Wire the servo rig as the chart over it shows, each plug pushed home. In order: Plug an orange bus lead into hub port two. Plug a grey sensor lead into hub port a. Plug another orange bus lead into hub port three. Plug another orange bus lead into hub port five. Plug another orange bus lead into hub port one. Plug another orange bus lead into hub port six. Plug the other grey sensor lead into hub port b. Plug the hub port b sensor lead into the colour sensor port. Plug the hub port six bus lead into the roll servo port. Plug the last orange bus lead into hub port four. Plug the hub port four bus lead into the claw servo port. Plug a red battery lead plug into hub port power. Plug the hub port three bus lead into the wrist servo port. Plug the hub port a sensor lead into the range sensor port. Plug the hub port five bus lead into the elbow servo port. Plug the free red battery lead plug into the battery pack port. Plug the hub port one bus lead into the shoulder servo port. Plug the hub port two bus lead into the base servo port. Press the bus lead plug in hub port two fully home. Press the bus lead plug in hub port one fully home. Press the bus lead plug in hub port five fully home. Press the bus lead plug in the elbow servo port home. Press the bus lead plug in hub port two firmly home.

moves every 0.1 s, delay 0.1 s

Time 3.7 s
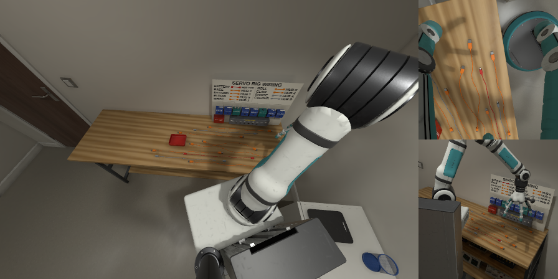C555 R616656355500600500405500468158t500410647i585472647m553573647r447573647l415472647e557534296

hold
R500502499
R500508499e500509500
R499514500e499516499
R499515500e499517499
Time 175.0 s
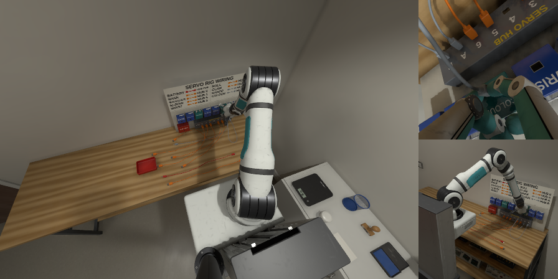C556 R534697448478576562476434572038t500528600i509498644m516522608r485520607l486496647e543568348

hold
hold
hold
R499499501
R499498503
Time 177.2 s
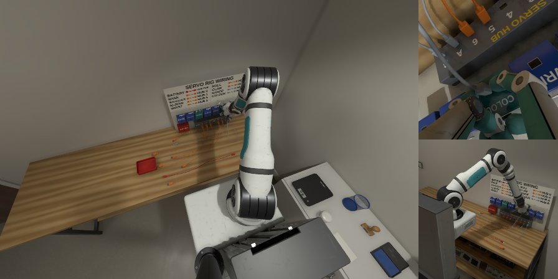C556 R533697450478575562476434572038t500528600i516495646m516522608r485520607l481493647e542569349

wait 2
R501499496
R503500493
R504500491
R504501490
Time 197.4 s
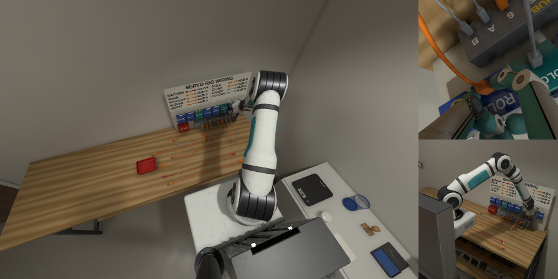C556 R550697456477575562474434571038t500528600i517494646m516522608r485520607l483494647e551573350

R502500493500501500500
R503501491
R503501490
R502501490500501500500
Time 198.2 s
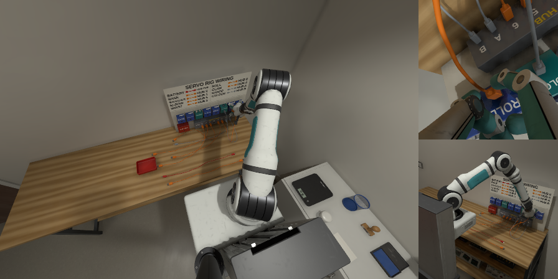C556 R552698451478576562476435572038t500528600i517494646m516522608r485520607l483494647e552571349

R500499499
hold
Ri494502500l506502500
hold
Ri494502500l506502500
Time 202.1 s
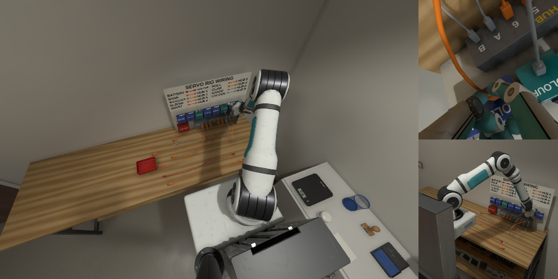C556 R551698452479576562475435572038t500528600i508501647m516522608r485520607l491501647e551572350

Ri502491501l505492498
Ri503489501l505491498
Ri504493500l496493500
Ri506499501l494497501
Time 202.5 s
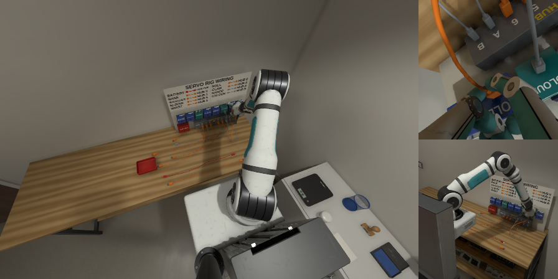C556 R551698452479575562475434571038t500528600i511491648m516522608r485520607l492493647e551572349

Ri505504500l492504501
Rl493504500
Ri502503499
Ri502501499
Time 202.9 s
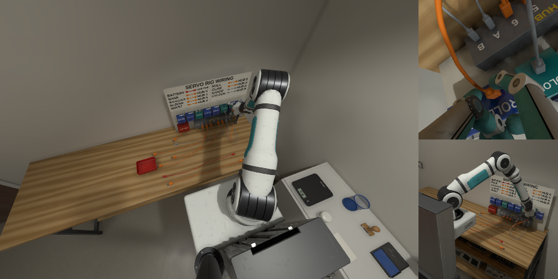C556 R551698452479575562475434571038t500528600i516494648m516522608r485520607l484495647e552572349

hold
hold
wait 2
R501496496
R502493491
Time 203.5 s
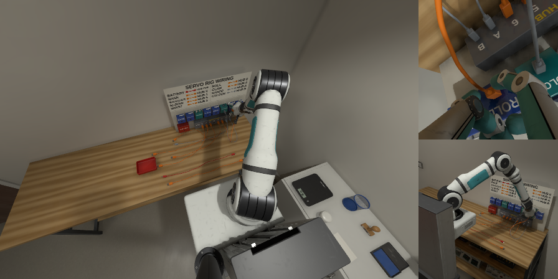C556 R551698452479575562475434571038t500528600i517495647m516522608r485520607l483495647e552572349

R504489483500502500500
R505488476500505501500
R505491471500509501500
R504496467500511500500
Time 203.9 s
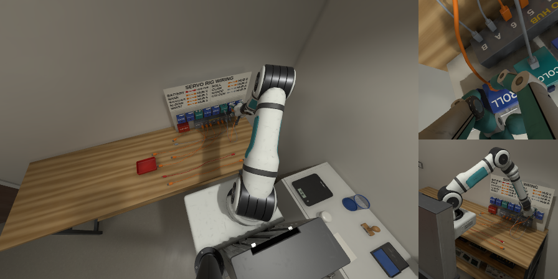C556 R553694445482575563479434572038t500528600i517495647m516522608r485520607l483495647e552566346

R503500467500513500500
R502504470500513500500
R501506474500514500500
R501507475500514500500
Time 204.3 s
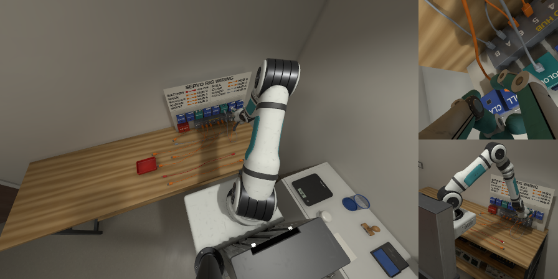C556 R555694432494575566493434575038t500528600i517495647m516522608r485520607l483495647e550559341

R501507474500514500500
R502509471500516500500
R502510467500519500500
R502511464500521499500
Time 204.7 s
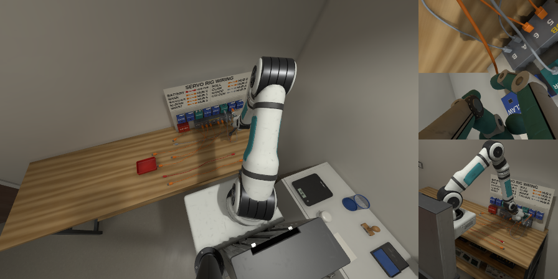C556 R555698420508575566510434574038t500528600i517495647m516522608r485520607l483495647e546557340

R502513458500524499500i500500499
R502516451500528500500
R503518448500530500500
R503518447500531500500
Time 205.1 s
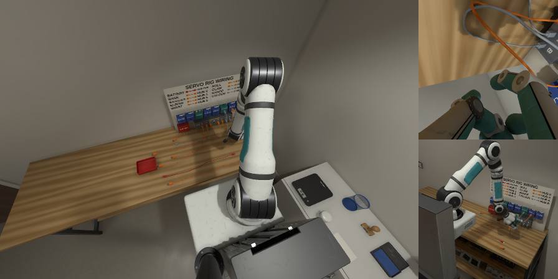C556 R557704402531575558536434566038t500528600i517495646m516522608r485520607l482495647e538558341

R503518448500531500500
R503517449500531500500
R503518451500529500500
R503519455500527500500
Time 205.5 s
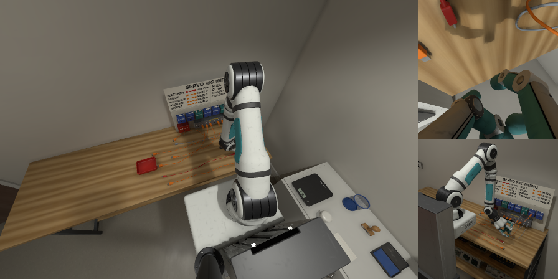C556 R559712379553575539561434544038t500528600i517495646m516522608r485520607l482495647e528563345

R502520465500521500500
R502518476500515500500
R502514486499509500500
R501510494
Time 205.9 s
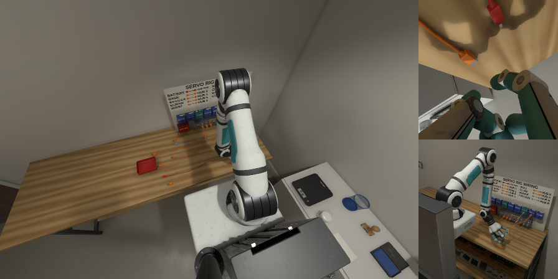C556 R560720366562575523570434526038t500528600i517495646m516522608r485520607l482495647e522570349

R501505498500501500500
hold
hold
hold
hold
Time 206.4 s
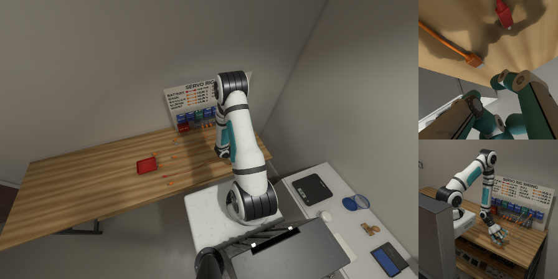C556 R560722365563575522571434525038t500528600i517495646m516522608r485520607l482495647e521573350

hold
R501500500
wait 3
R501503499
R502506499500501501500
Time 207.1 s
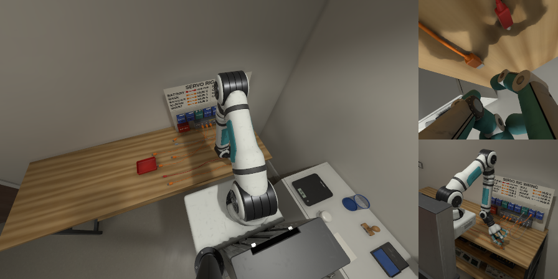C556 R560722365563575522571434525038t500528600i517495646m516522608r485520607l482495647e521573351

R502510499
R502514499
R501516499
R501516499
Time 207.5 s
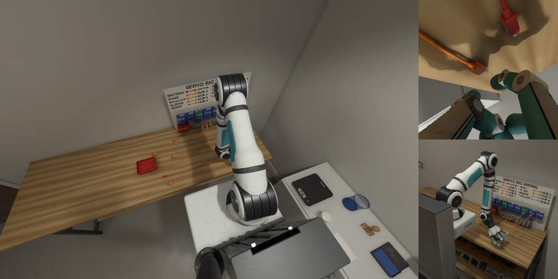C555 R560726365562575521572434524038t500528600i517495646m516522608r485520607l482495647e521577353

R501514499
R501511499
R501507499
R501504500
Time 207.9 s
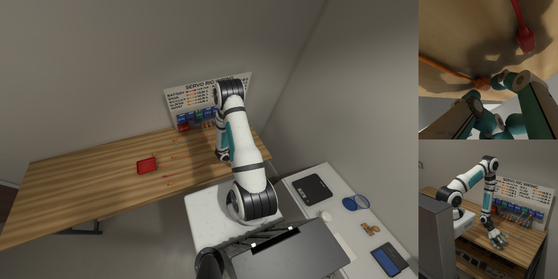C556 R560733365562575521571434524038t500528600i517495646m516522608r485520607l482495647e521584356

hold
Rl500499500
Ri501499501l500497500
Rl500496500
Ri494501500l507499500
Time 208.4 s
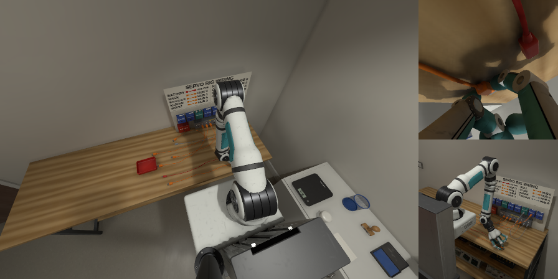C556 R561734365562575521572434524038t500528600i517495646m516522608r485520607l483495646e521585356

Ri492502498l509501497
Ri493501498
R501500499
Ri495500498
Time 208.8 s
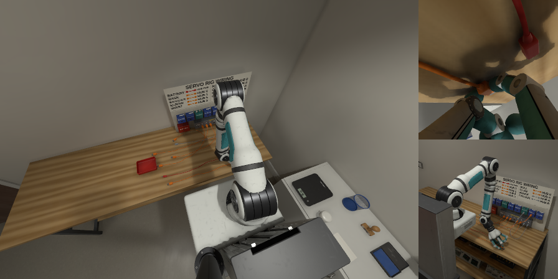C556 R560734365562575521572434524038t500528600i514496647m516522608r485520607l487496646e521585356

Rl505500498
hold
hold
hold
hold
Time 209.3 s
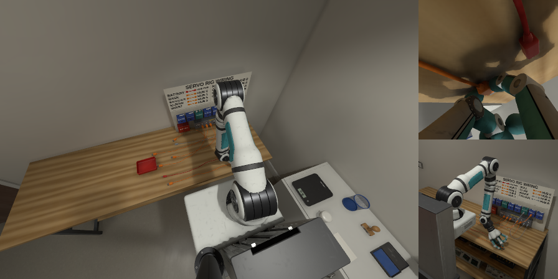C556 R561734365562575521572434524038t500528600i514496647m516522608r485520607l487496646e521585356

R501496499
R501491499
R500484501
R498477504500498500500
R494474510500492500500
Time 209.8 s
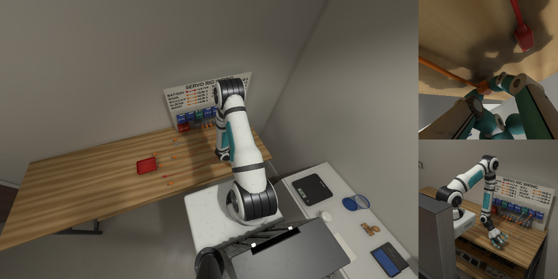C556 R560730365562576521572434524038t500528600i514496647m516522608r485520607l487495646e521581355

R488475518500486500500
R482482528500480500500
R477490536500474500500
R475496541500470500500
